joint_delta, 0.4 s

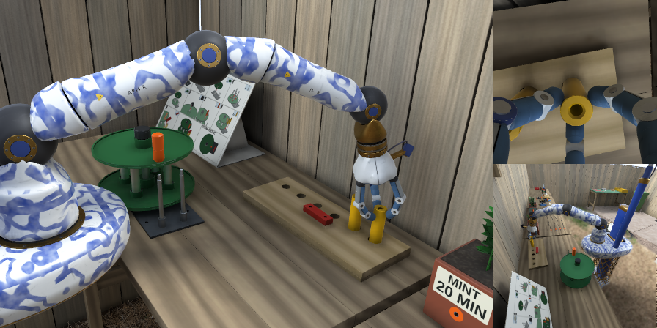R joints 12 64 -20 51 21 53 98, 706 -237 102, 23 -9 -97, -61 -79 -7, 25, tips 0 -20 147, 19 11 147, -17 10 147. Torso joints 583. Base. Camera -22 -800 613, 50 75 -42, 84 -55 2

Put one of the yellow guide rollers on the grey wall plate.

R498487498502498511501483t500512495i487493493m515491492 B500500500
